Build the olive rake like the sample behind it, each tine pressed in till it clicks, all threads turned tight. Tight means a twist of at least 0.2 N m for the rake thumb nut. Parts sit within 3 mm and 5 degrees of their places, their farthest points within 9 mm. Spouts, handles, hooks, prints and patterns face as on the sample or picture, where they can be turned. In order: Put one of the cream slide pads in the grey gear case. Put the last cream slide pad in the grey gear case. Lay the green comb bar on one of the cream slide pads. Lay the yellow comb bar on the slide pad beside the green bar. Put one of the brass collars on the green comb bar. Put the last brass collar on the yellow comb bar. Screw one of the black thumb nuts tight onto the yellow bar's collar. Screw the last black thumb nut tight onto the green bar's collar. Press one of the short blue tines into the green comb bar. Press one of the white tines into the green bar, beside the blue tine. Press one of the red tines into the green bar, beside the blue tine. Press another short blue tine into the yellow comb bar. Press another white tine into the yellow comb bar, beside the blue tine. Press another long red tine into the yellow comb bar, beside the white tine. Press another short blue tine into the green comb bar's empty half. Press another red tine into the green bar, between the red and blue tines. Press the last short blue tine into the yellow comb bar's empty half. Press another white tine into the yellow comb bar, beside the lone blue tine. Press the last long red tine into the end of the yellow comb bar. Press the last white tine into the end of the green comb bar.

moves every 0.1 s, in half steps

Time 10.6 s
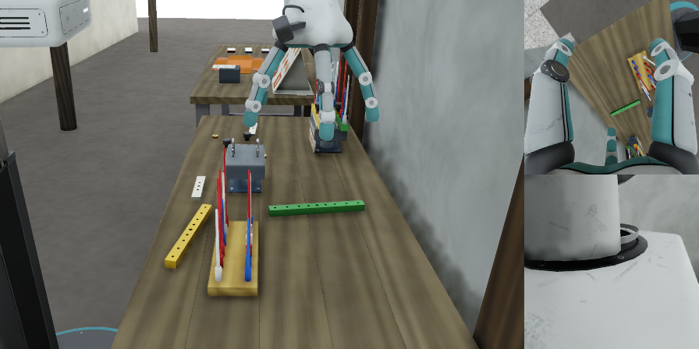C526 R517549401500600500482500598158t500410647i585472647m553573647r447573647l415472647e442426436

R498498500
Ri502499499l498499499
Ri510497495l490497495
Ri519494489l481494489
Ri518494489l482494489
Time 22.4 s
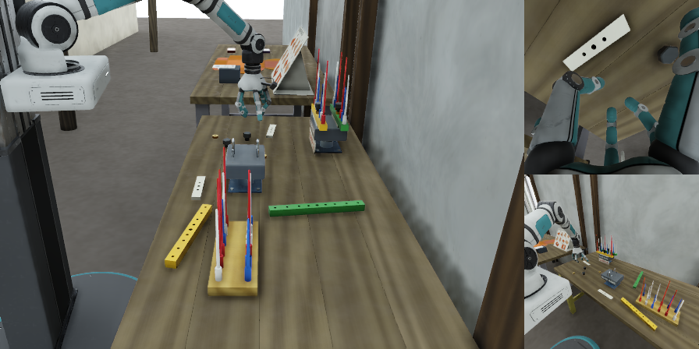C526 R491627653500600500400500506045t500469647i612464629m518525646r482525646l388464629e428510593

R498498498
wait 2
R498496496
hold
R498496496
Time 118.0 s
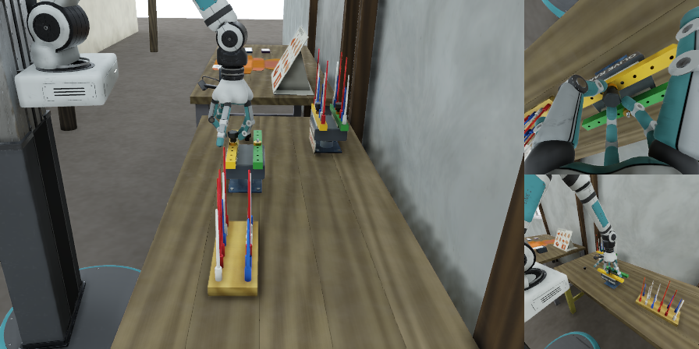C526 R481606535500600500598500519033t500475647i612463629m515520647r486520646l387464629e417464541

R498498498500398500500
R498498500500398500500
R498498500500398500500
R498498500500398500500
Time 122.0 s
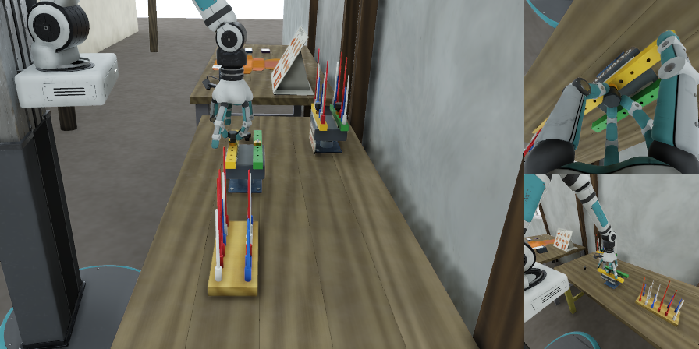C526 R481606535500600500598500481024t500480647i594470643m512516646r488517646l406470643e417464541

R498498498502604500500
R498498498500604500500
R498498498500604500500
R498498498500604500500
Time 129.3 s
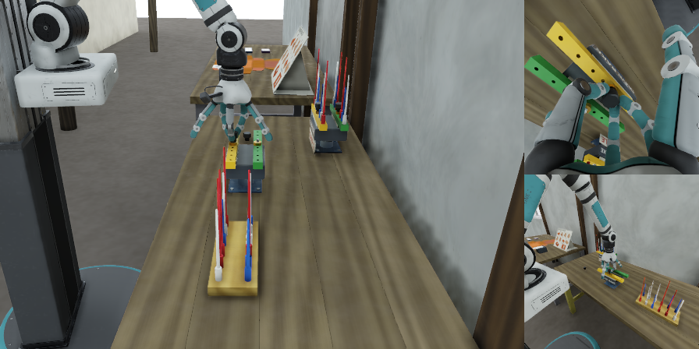C526 R481606535500600500505500600022t500481647i599468639m511515646r493518647l400468640e418464541

R502498498500602498500i494502503m497499498r496490497l503501502
R502498498500602500500
R502498496500602500500t501506497i498501501m498500499r493489498
R504498496500604498500
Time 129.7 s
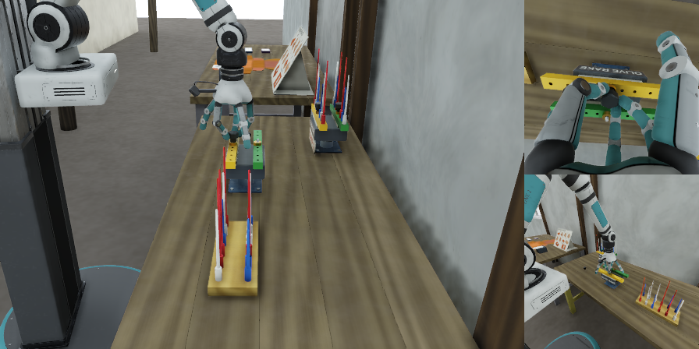C526 R481606536500600500580500561022t500480647i594470642m511515645r494518646l402468641e418464541

R501498494500604498500
R498498496500602500500
R498498498500602500500t501506497m496499499l501500500
R498500498500604500500t501506497m492499498
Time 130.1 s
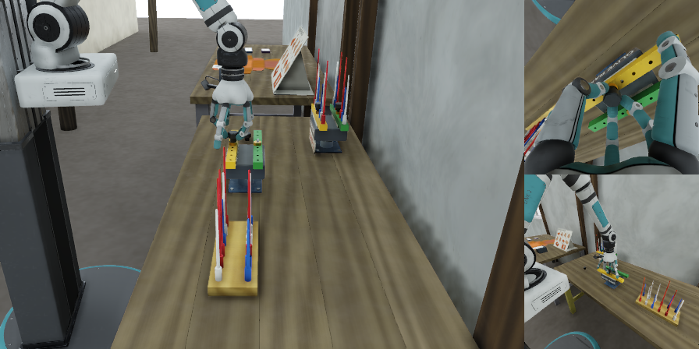C526 R481606535500600499599500487024t500480647i594470643m512516646r490517647l403469642e418464541

R498500500500604500500t501507497m494497498r498492498l501500501
R498498500500602500500t501507497m496497499l503501501
R498498498500602498500
R498500498500602498500t501506497m492500498r501493497l501500500
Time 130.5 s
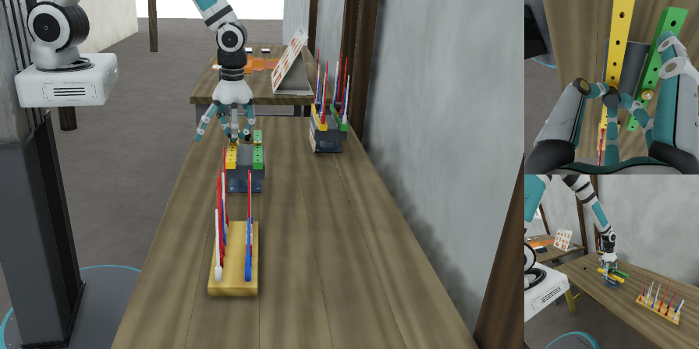C526 R481606535500600499562499422024t500480647i594470643m513515646r490517647l407470643e418464541

R498500498502602500500t501506497m491501498l501500500
R496500498502600500500
R498498498500590500500t501506497m496499498
R498498498500572500500t501506497m492500498
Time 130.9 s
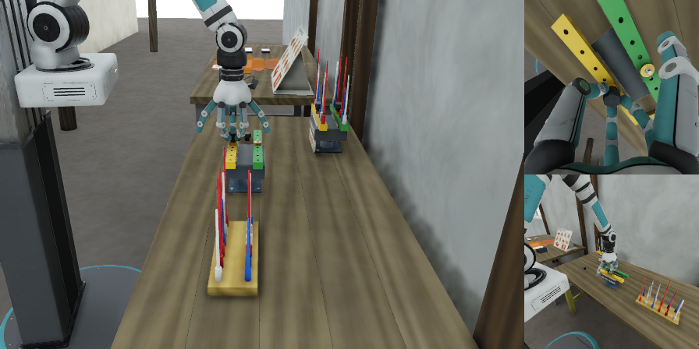C526 R481606535500600500497500400024t500480647i594470643m512517646r489516647l407470643e418464541

R500500500500542500500
R502500500500516500500t501507497m495497498r500493498l499500500
R500498498
Rt501506497r503495498
Rt501509495i501499500m495495496r505493496l499500499
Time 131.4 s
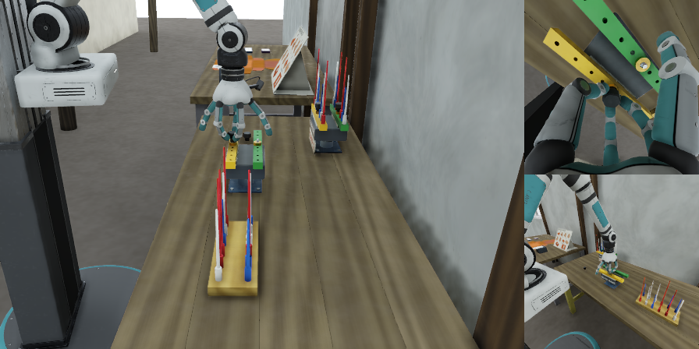C526 R481606535499600500485500401023t500481646i595469642m511516646r487514647l406470643e418464541

Rt501518490i503499499m490487492r511486491l497499498
Rt501528481i501499499m485480484r516479483l498499499
Rt501530478i498501501m483478482r518477481l501500501
R498498498500502498500t501530478i496501502l504501502
R498498498500518498500t501529479i496501502l505502503
R500498498500536500500t501529479i496501502
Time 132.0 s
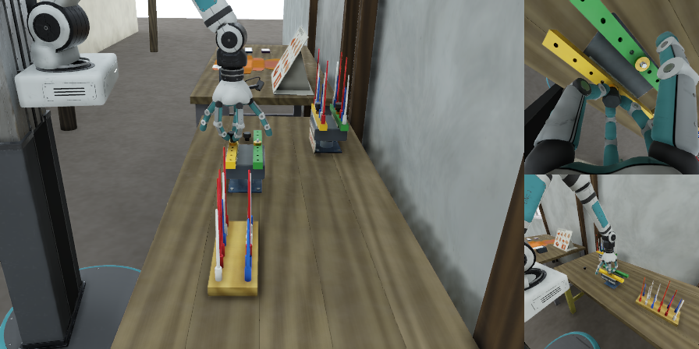C526 R481606535500600500479500402020t500482646i592470644m511515646r488514646l408470643e418464541

R500498498500552500500t501529479l503501502
R500498498500562500500
R502496498500568500500t501529479m478481482r513476483
R504496496500570498500
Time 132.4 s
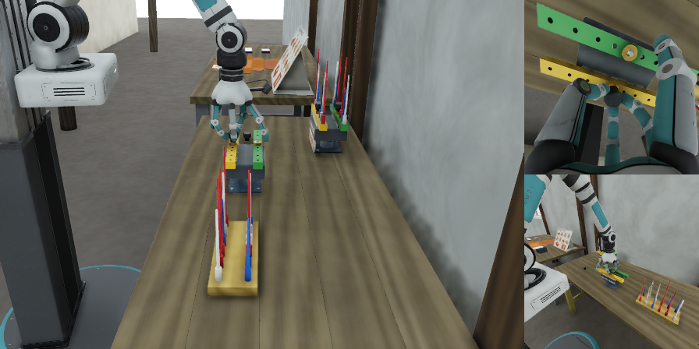C526 R481606535499600500446499416020t500482646i590471645m516512646r493515646l410471645e418464541

R504496496500568498500t501529479i499500500m474483481r509475483
R504496496500568498500
R503496494500570500500t501529479m472484480r507475483
R501496494500568500500t501529479r507474483
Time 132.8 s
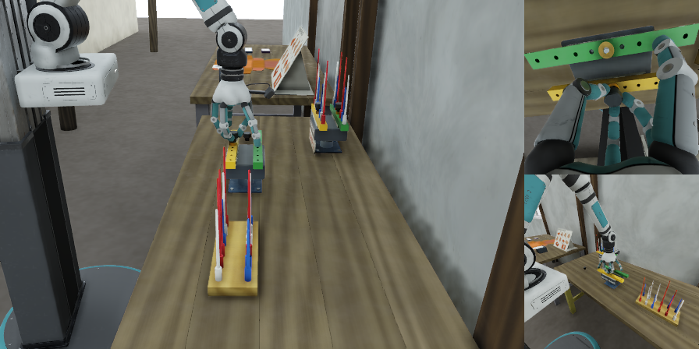C526 R481606536499600500409499458021t500482645i589471645m517512646r495516646l410471645e418464541

R501496494500560498500t502528479m471485480
R501496492500550498500t502528480m469485480r505473484
R499496492500532500500t502528480m468486480
Rt502528480r504472483
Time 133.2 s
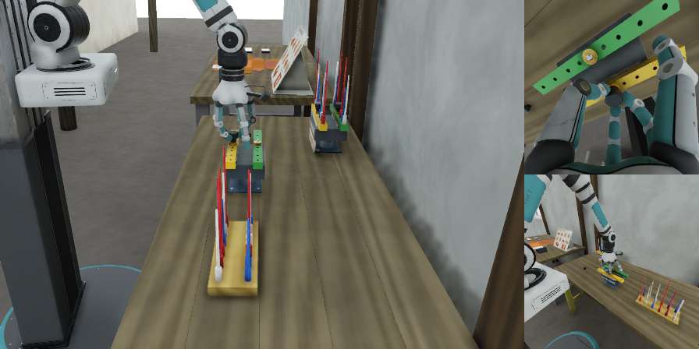C526 R481607536499600500401499490021t500483645i589471645m519511646r496517646l410471645e418464541

Rt503528480m467487479r503471483
Rt503528480m466487479
Rt502522486m474488485r506478487
Rt501508496m492495496r501492497
Rt500499500m500500501r499500500
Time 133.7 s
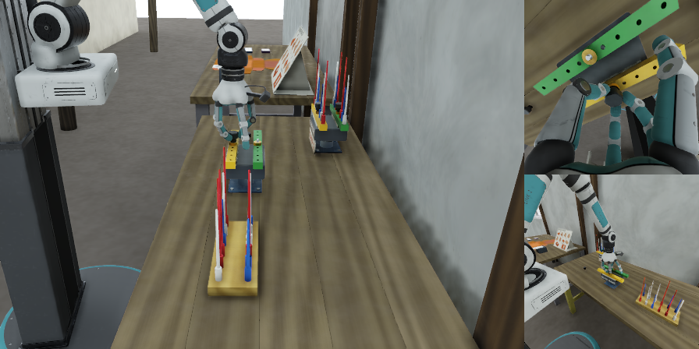C526 R481606536499600500400499490023t500482646i589471645m520511646r496518646l410471645e418464541

Rm500501500r499500500
R499498492r499500500
Rt500501499m500502499r500500499
Rt500499499i502500499m501503500r499501499l498500499
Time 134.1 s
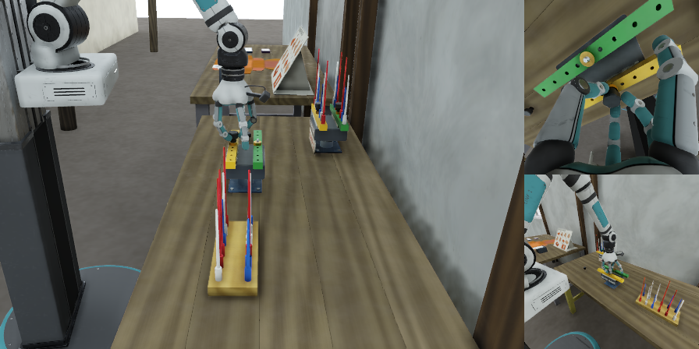C526 R481606535500600500400500492027t500479646i589471645m519512645r494520647l410471645e418464541

Rt500494500i509497496m502508501r493505499l491497495
Rt500489500i513496493m501510501r490507499l487496492
Rt500492500i513496492m499508500r491505500l487496492
Rt500497500i512496491m498505500r494502500l488496491
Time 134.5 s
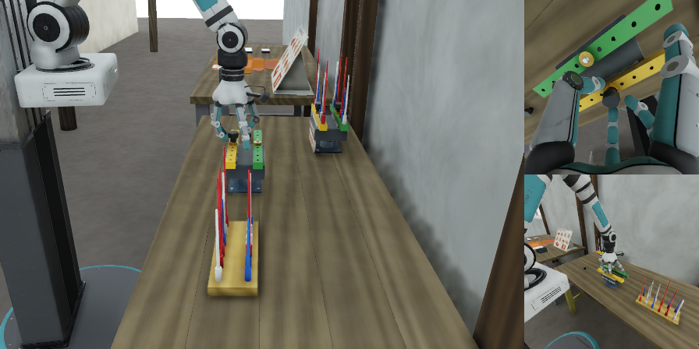C526 R481606535499600500400499492042t500470646i601467639m520521646r485525646l399467639e418464541

Ri511496491r497499501l489496491
Rm499502501
Ri505499496
Rl498499498
Ri501500499
R498496498l499500499
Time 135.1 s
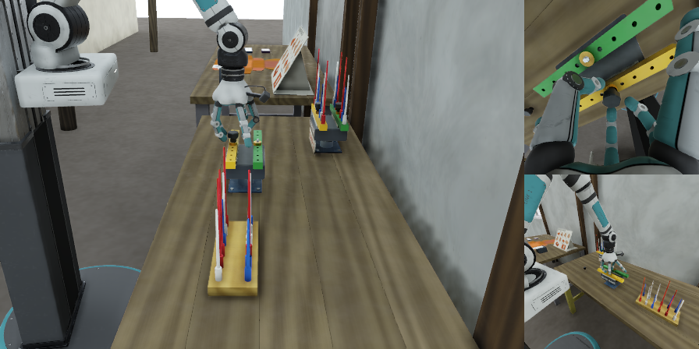C526 R481606535499600500400499492044t500470646i612464629m518524647r482524647l388463630e418464541

R498492498
R498486500
R498480500
R498472500500498500500
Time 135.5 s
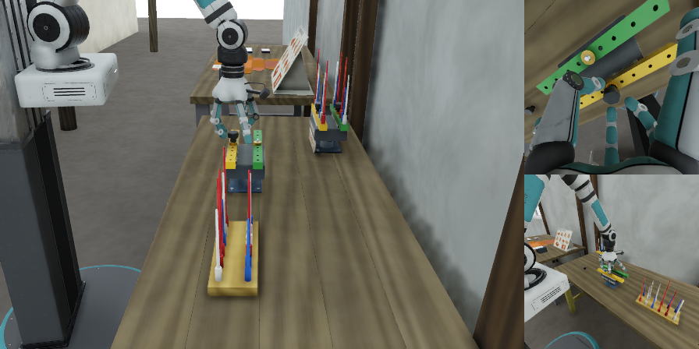C526 R481604535499600500400499492044t500470646i612464629m518524647r482524647l387463629e416463541

R499464508500486498500
R500464520500472500500
R501474534500464500500
R502486544500462500500
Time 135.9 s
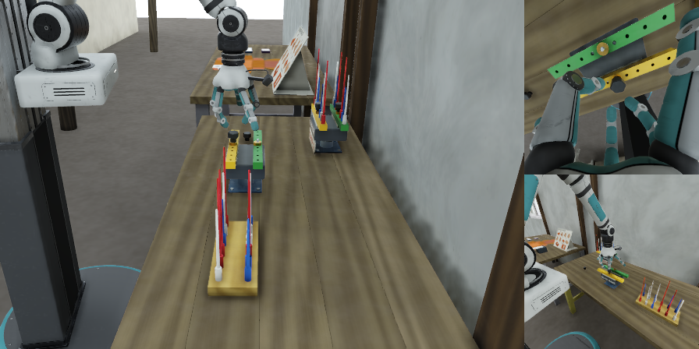C526 R481597540500600500403500474044t500470646i612464629m518524647r482524647l387463629e412460543

R501496546500464500500
R501502546502464500500
R503508548502464500500
R503510548500464500500
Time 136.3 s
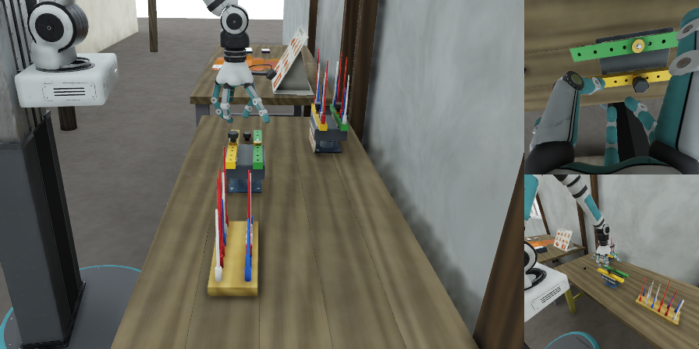C526 R482597549500600500413500452044t500470646i612464629m518524647r482524647l387463629e412461547

R501510546500462500500
R500512544502462500500
R500512544502464500500
R503514546500464500500
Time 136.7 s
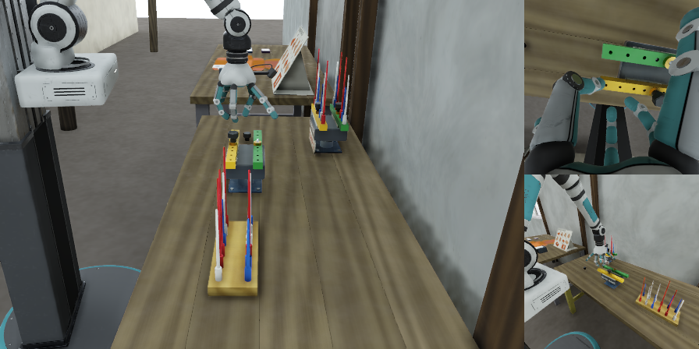C526 R483600561500600500432500426044t500470646i612464629m518524647r482524647l387463629e415462552

R503516546500464500500
R502516544502464500500
R502514544502464500500
R500516544502464500500
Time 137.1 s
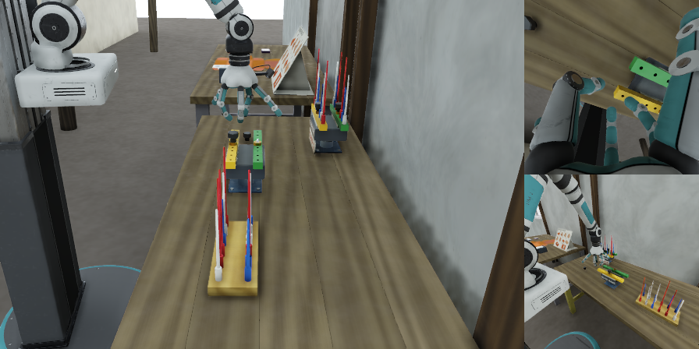C526 R484604570500600500452499412044t500470646i612464629m518524647r482524647l387463629e418465556

R500516544500464500500
R500516542500464500500
R502516542502464500500
R502518544502464500500
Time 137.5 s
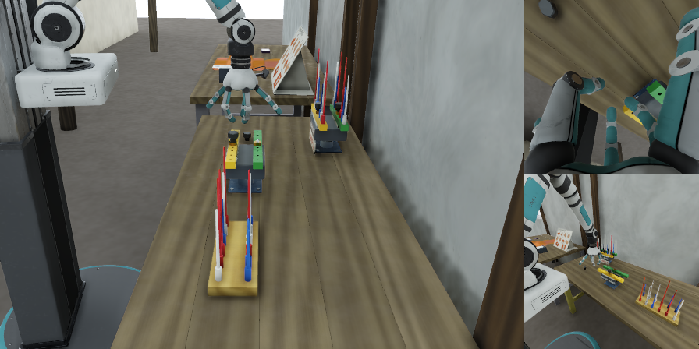C526 R484608581499600499482499402044t500470646i612464629m518524647r482524647l387463629e421468562

R502518544502464498500
R500518542500464500500
R500516542500464500500
R502518544502462500500
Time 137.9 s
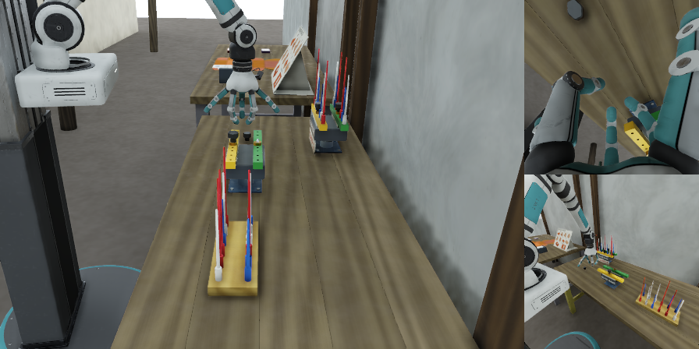C526 R485613591500600499510499401044t500470646i612464629m518524647r482524647l387463629e424472567

R502518544502462500500
R502518542500464500500
R502518542500464498500
R500518542502464500500
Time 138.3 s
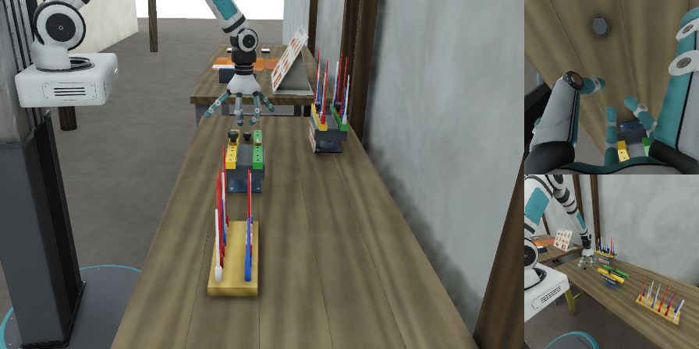C526 R485617601500600499538499407044t500470646i612464629m518524647r482524647l387463629e427476573

R502518542502464500500
R502518542502464500500
R500518544500464500500
R500518544500464500500
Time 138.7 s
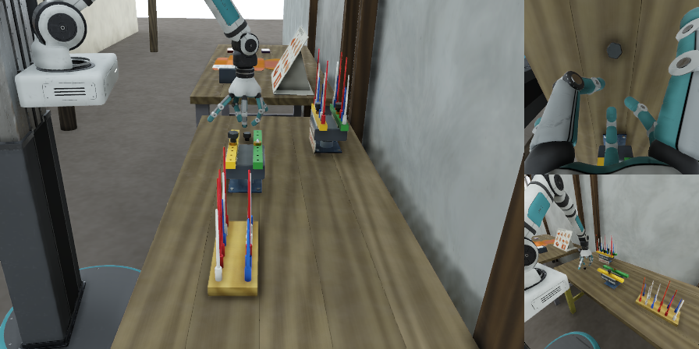C526 R486622611500600499562500422044t500470646i612464629m518524647r482524647l387463629e429481579

R502520542502464500500
R502520540502464500500
R502520540500464500500
R500522540500464500500
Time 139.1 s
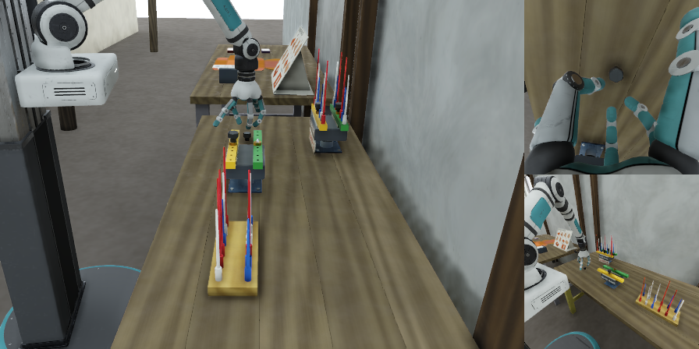C526 R487626620500600500579500439044t500470646i612464629m518524647r482524647l387463629e431487585

R501526528502474500500
R499528514502484498500
R498518504
R498504500500498500500
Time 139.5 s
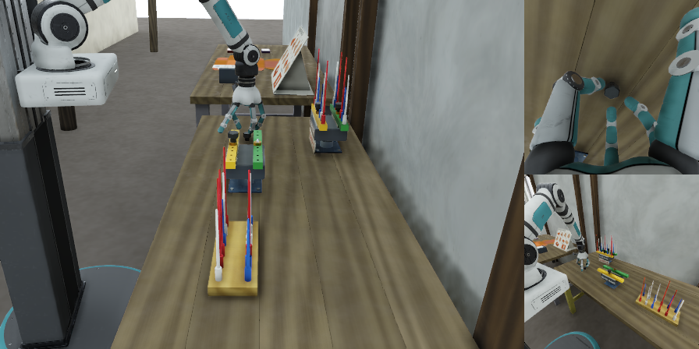C526 R487632626500600500589500454044t500470646i612464629m518524647r482524647l387463629e432492588

hold
hold
R500510496t500500501m498498500r501499500
R501522494t500504501m496495500r503496500
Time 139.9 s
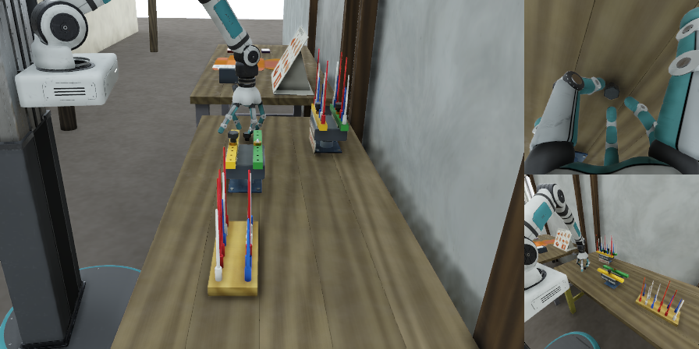C526 R487632626500600499589500454044t500470646i612464629m518524647r482524647l387463629e433492588

R502526496
R502524496t500506500m496495500r503496500
R500514496t500506500m496495500r503496500
Rt500506500m496495500r503496500
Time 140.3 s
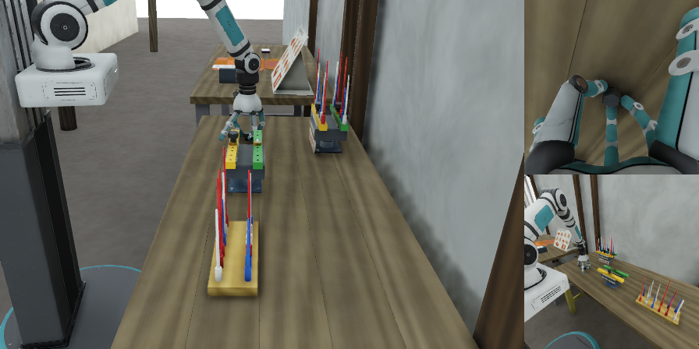C526 R488638625500600499589500454030t500477647i612464629m513518647r486519647l387463629e435496589

R498498498t500506500m496495499r503496500
Rt500501500m499498499r503495500
Rt500503498m498497498r501499499
Rt500506497i498501502m496494497r503497498l503501502
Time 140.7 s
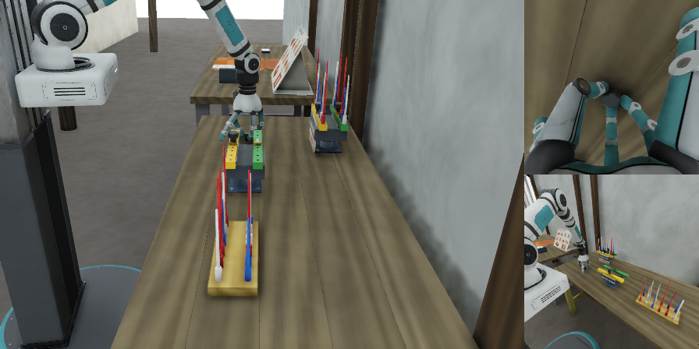C526 R488638625500600500589500454025t500479648i612464629m512516647r488517647l387463629e435496589

R498498498t500507497i495501504l505502505
R498494498i494502505m497495498r502497498l505502505
R498488498i494502505l506502505
R498474498i495502504r502496498l506502505
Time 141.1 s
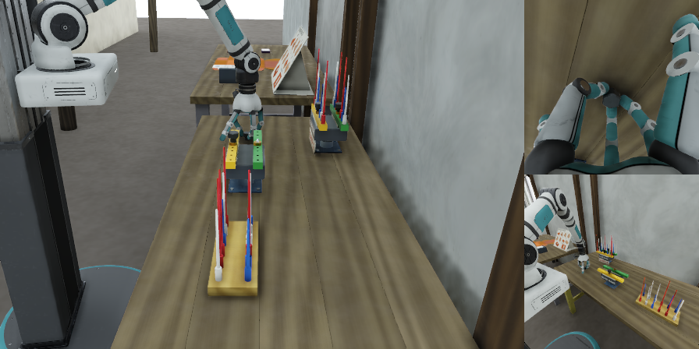C526 R487638625500600499589500454024t500480647i607465634m511516648r488517647l393465634e434495589

R500462498500498500500i495502504l505501504
R500456496500486500500i494502504m496494497l505501504
R499458494500474500500i495502504l503501502
R501460490500468500500i495501503l501500500
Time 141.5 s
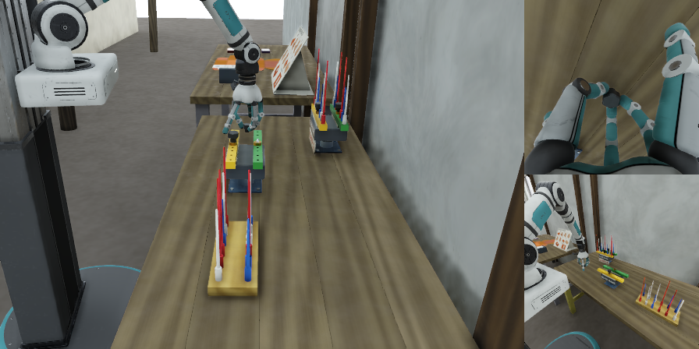C526 R487630625500600500592500461024t500480647i601467638m511516648r488517647l398467638e432490587

R501460486500466500500i496501503
R500462482500464500500i496501502l502501501
R500464478500464500500l505502503
R501468474500464500500
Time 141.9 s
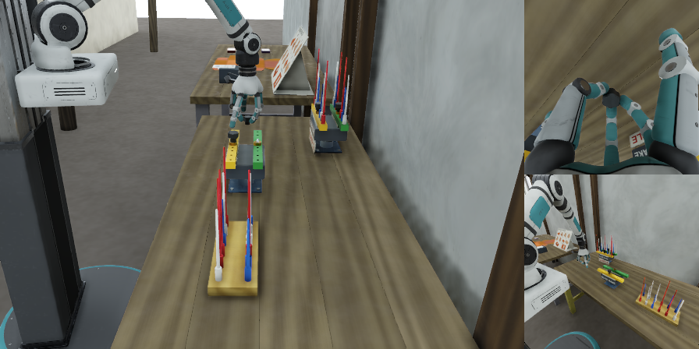C526 R488621621500600500599500490024t500480647i596469642m511516648r488517647l401468640e429484583

R503470472500464500500
R501472470500464502500
R501472468500466500500
R503474466500466500500
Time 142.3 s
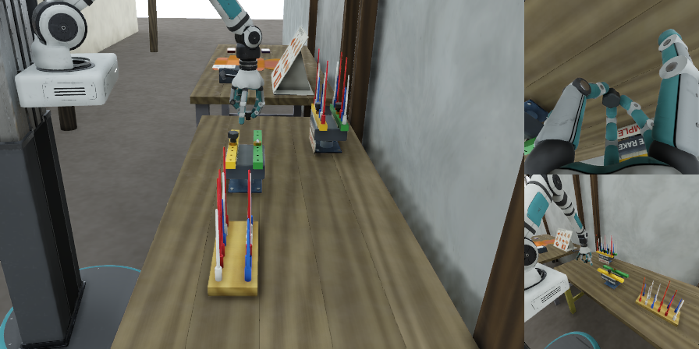C526 R489615615500600500598500517024t500480647i595469642m511516648r488517647l404469641e427479579

R503476466500464500500
R503478466500464500500
R502480464500464500500
R502480462500464500500
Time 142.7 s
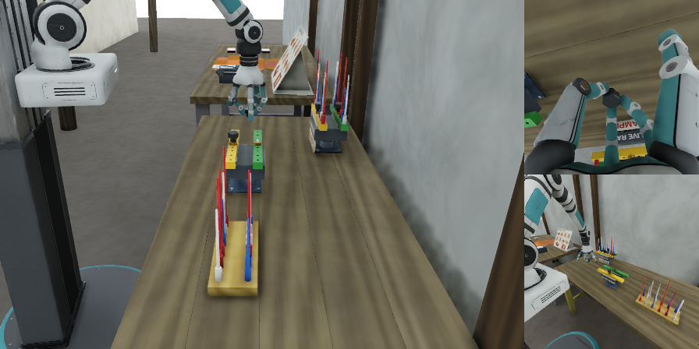C526 R490611608500600500590500544024t500480647i595469642m511516648r488517647l404469641e426476574

R502482462500464500500
R502482462500464500500
R502484462498466500500
R504484461498466500500
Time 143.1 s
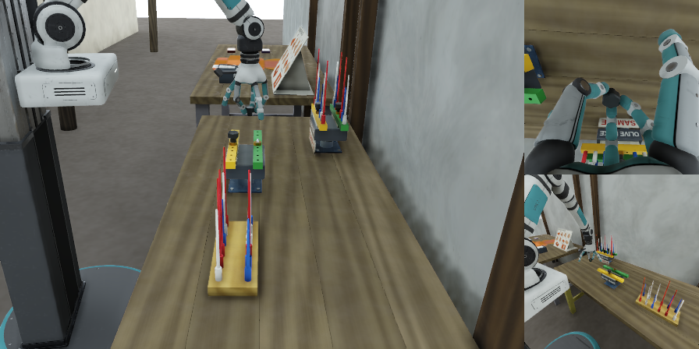C526 R490607599500600500575500566024t500480647i595469642m511516648r488517647l404469641e424473570

R502484462500464500500
R502486462500464500500
R504486461500464500500
R504486459500464500500
